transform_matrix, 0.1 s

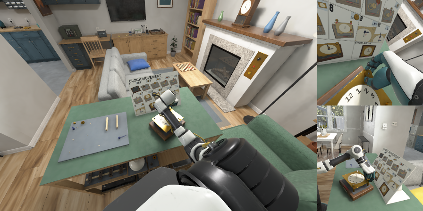R 463 -442 97, 0 1 -100, 50 -87 -1, 17, tips 14 29 124, 25 60 125, 6 60 125, -10 41 57, -22 41 52. Base. Head -35 46. Camera 57 -51 698, 57 -40 -72, -58 -81 0
matrix: 0.866 0.500 0.004 0.463 0.500 -0.866 0.014 -0.442 0.010 -0.010 -1.000 0.097; gripper: 0.017; thumb: 0.014 0.029 0.124; index: 0.025 0.060 0.125; middle: 0.006 0.060 0.125; ring: -0.010 0.041 0.057; little: -0.022 0.041 0.052
base: 0.000 0.000 0.000
head: -0.619 0.800

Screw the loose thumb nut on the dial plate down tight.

matrix: 0.999 -0.035 -0.004 0.462 -0.035 -0.999 0.000 -0.442 -0.004 0.000 -1.000 0.097; gripper: 0.002; thumb: 0.016 0.042 0.121; index: 0.023 0.052 0.123; middle: 0.005 0.053 0.122; ring: -0.010 0.042 0.056; little: -0.021 0.041 0.052
base: 0.000 0.000 0.001
